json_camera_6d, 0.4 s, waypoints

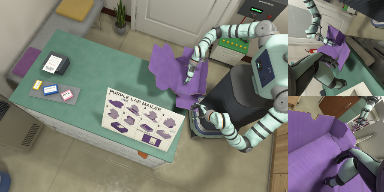R 289 -124 1381, -25 35 91, -24 88 -40, 54, tips 12 6 104, 18 73 105, 3 73 105. L 284 101 1163, -63 34 70, -5 88 -47, 45, tips 12 -11 105, 18 -68 106, 3 -68 105. Base. Camera 2101, 8 -38 -92
{"right": {"position": [0.289, -0.124, 1.381], "rotation": [0.938, 0.322, 0.133, -0.245, 0.881, -0.404], "gripper": 0.054, "thumb": [0.012, 0.006, 0.104], "index": [0.018, 0.073, 0.105], "middle": [0.003, 0.073, 0.105]}, "left": {"position": [0.284, 0.101, 1.163], "rotation": [0.777, 0.329, 0.537, -0.046, 0.880, -0.473], "gripper": 0.045, "thumb": [0.012, -0.011, 0.105], "index": [0.018, -0.068, 0.106], "middle": [0.003, -0.068, 0.105]}, "base": [0.000, 0.000, 0.000]}

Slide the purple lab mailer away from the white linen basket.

{"right": {"position": [0.289, -0.119, 1.390], "rotation": [0.938, 0.322, 0.133, -0.245, 0.882, -0.402], "gripper": 0.074, "thumb": [0.013, -0.006, 0.104], "index": [0.018, 0.084, 0.105], "middle": [0.003, 0.081, 0.105]}, "left": {"position": [0.285, 0.101, 1.162], "rotation": [0.777, 0.329, 0.538, -0.046, 0.880, -0.472], "gripper": 0.045, "thumb": [0.012, -0.010, 0.105], "index": [0.018, -0.068, 0.106], "middle": [0.003, -0.068, 0.105]}, "base": [0.000, 0.000, 0.000]}
